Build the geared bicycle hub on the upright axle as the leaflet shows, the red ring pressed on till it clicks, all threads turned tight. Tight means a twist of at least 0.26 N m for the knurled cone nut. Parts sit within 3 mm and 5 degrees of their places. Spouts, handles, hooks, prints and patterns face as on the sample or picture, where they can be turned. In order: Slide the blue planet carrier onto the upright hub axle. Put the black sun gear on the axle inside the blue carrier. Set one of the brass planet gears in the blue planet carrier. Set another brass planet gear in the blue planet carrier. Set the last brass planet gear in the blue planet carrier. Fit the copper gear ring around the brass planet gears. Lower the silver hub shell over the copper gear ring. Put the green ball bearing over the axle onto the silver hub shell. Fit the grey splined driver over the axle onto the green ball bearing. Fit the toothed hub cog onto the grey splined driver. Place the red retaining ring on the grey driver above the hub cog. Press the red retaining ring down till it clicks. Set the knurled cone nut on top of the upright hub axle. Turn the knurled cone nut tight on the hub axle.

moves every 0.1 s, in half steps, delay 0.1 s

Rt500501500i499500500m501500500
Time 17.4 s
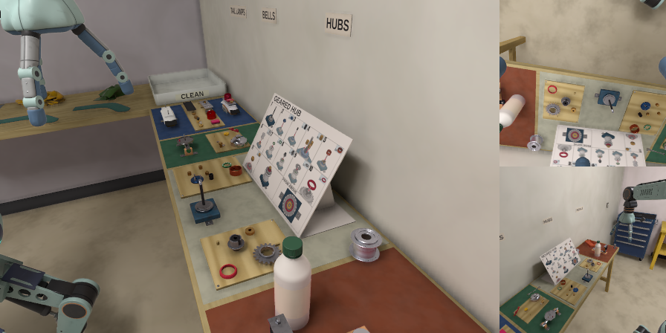C529 R433529366500600500500500600142t500418647i571541647m429541647e349461390

R501508510t500512500i490494500m510494500
R506522525
R513542549500502500500t500510499i491495499m509495499
R520560570500504500500t500507499i491495499m509495499
R522572584500506500500t500506500i490495500m510495500
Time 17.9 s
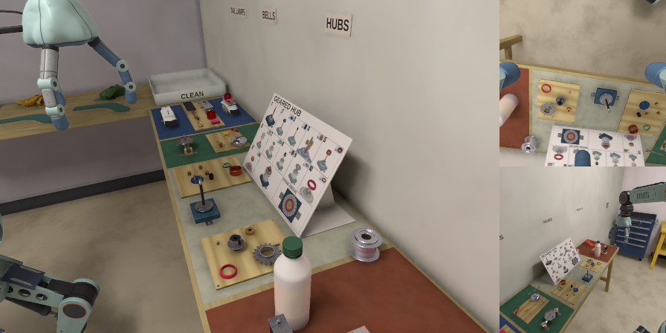C529 R435538376500600500502500600118t500433646i558533647m442533647e351462392

R523576590500506500500t500505500i490494500m510494500
R524580594502506500500t500506500i489494500m511494500
R523580592502506498500t500507500i490494500m510494500
R525578591502508498500t500508500i490494500m510494500
R523578592502508500500t500509500i490494500m510494500
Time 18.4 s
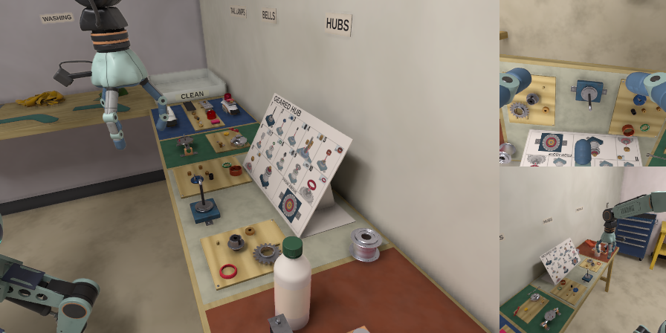C529 R441559402500600500508500600087t500443647i542524647m458524647e360466397

R525580591500508500500t500509500i490494500m510494500
R525580591500508500500t500509500i490494500m510494500
R523580592502508498500t500511500i490494500m510494500
R523582592502508498500t500512500i494497500m506497500
R525582591502508500500t500512500i496497500m504497500
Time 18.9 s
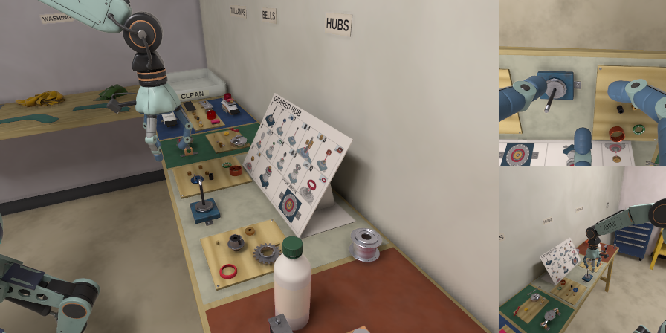C529 R448582427500600500516500599054t500459647i528516647m472516647e374477407

R525580589502506500500t500512500i497498500m503498500
R523580586502504498500t500504499i493496498m507496498
R522580582502504498500t500514495i478488491m522488491
R517566564502504500500t500506499i493496498m507496498
R512548541t500514496i487492494m513492494
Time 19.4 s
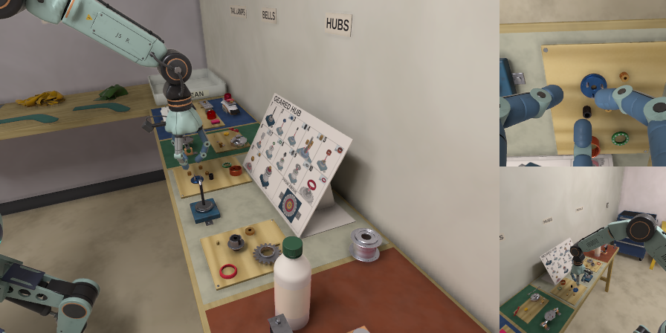C529 R453603449499600500520500598019t500476644i513507642m487507642e386493419

R505528521t500496503i512507505m488507505
R501512506500500498500t500494503
R502500500
Ri505503501m495503501
hold
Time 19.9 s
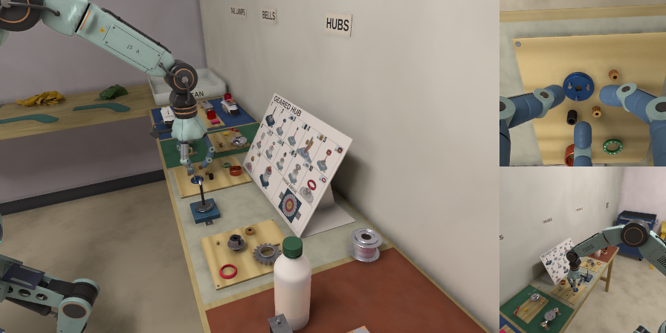C529 R454606452500600500521500598039t500472647i524514647m476514647e388496421

hold
R499516496500512500500
R501530492500520500500
R501534492500514500500
R500528498
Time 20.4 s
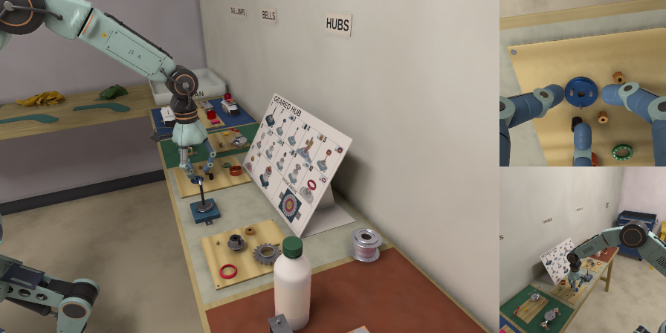C529 R454611451500600500530500596040t500472647i524514646m476514646e389498421

R500518500
hold
hold
Rt500506500i496498500m504498500
hold
Rt500506500i496498500m504498500
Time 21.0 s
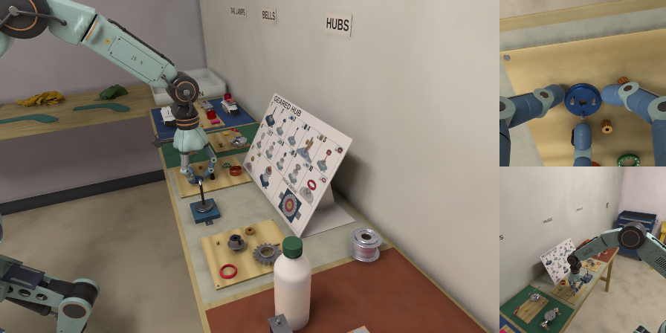C529 R454614451500600500530500595035t500475647i523513646m477513646e390500421

Rt500506500i496497500m504498500
Rt500505500i496497500m504498500
Rt500506500i496497500m504497500
Rt500506500i496498500m504497500
Rt500503498i496498498m503498498
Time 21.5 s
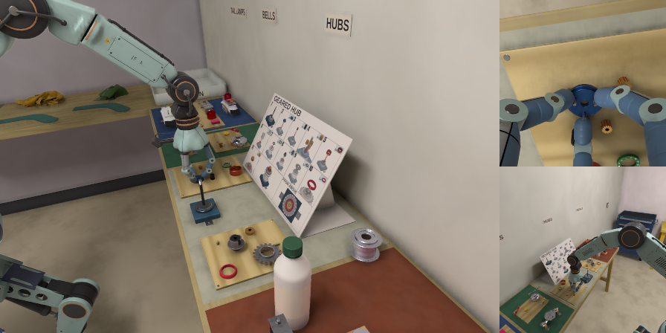C529 R454614451500600500530500595023t500483647i518510647m482511647e390499421

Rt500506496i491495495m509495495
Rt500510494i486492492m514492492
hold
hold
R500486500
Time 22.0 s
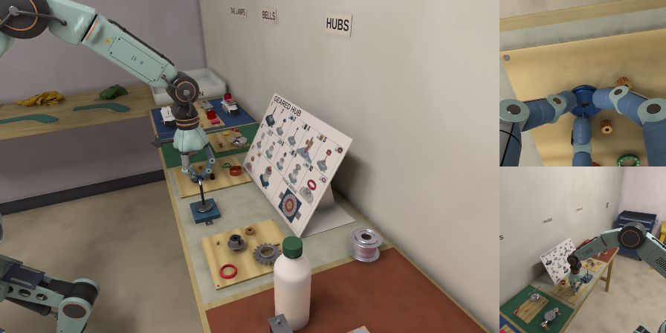C529 R454614451500600500530500595020t500485646i517509646m483509646e390500421

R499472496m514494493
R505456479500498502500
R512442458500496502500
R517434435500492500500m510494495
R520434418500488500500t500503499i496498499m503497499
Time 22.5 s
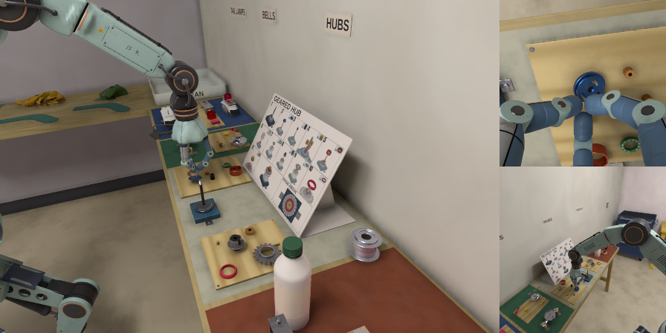C529 R456603445500600500528500596000t500492642i507504641m493505641e387493416

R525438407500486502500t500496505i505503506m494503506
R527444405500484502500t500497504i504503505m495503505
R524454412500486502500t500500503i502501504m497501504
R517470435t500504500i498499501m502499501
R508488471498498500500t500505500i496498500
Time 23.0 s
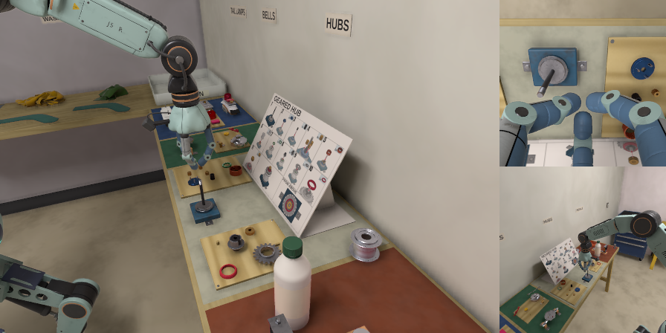C529 R463588420499600501515499599007t500490647i510506647m489506646e385488405

Rt500505500i495497500m504498500
Ri496497500m504498500
R499500504500500500500t500488500i508504500m493504500
R496498513500498500500t500482499i517509499m484509500
R488502532500492500500t500481499
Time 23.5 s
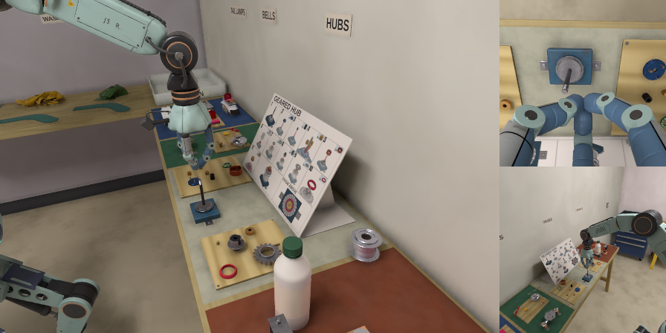C529 R463587419499600500515500599009t500488647i511506647m489507647e385488405

R482520555500480500500
R476536572500470498500
R471550581500460498500t500498500
R471554581500458498500
R474558574500462500500
